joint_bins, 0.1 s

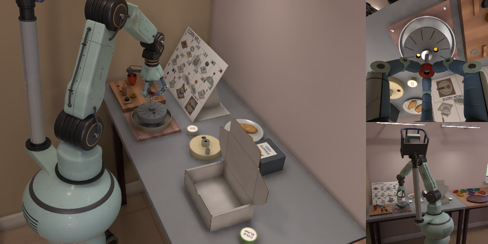R joints -21 15 112 -2 48 1, 398 158 153, -2 1 -100, 93 36 -2, 23, tips 0 -20 132, 16 9 132, -17 9 132. Torso joints 292. Base. Camera -474 -962 1082, 55 58 -60, 74 -67 3

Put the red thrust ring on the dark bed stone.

128 131 130 128 123 128 14 128 128 128 128 128 128 128 128 128 128 128 128 128
